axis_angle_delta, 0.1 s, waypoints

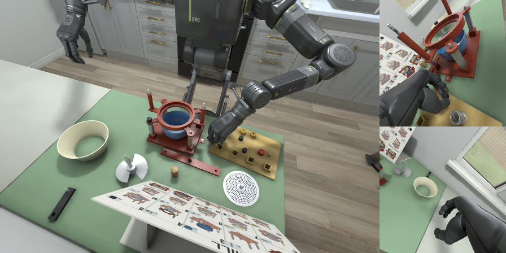R 412 -373 231, 0 0 -100, 100 -1 0, 34, tips 15 22 124, 24 71 125, 7 71 125, -10 40 66, -22 39 60. L 449 179 24, 1 0 -100, -70 72 -1, 13, tips 15 -31 125, 24 -58 126, 6 -60 126, -10 -40 66, -21 -39 59. Base. Camera 866 191 562, -62 -19 -76, -32 95 3

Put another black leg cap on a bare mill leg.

right position: 0.0 -0.1 0.0; rotation: -0.09 0.03 1.00 0.5; gripper: 3.4; thumb: 0.0 0.0 0.0; index: 0.0 0.0 0.0; middle: 0.0 0.0 0.0; ring: 0.0 0.0 0.0; little: 0.0 0.1 0.0
left position: 0.0 0.0 0.0; rotation: 0.43 0.54 0.73 0.7; gripper: 0.0; thumb: 0.0 -0.7 -0.2; index: -0.1 0.1 -0.1; middle: 0.0 0.4 -0.1; ring: 0.0 0.0 0.0; little: 0.0 0.0 0.0
base: 0.0 0.0 0.0
